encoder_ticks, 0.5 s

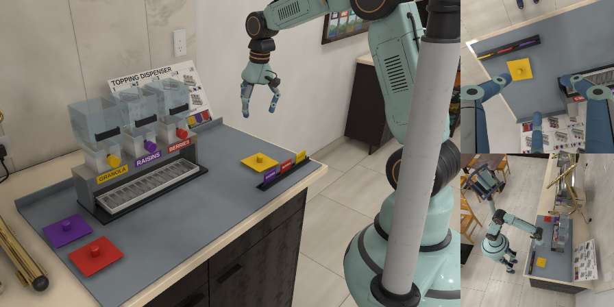R joints 4 16 93 1 61 -50, 506 -32 266, 7 0 -100, 70 71 5, 88, tips 0 -55 147, 44 25 147, -44 25 147. Torso joints 310. Base. Camera -193 792 698, 61 -63 -49, -71 -70 1
2093,2228,3110,2058,2747,1484,88,0,-55,147,44,25,147,-44,25,147,310,0,0,2048

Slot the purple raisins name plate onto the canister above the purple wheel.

2108,2191,3362,2070,2488,957,81,0,-50,147,41,24,147,-41,23,146,310,0,0,2048
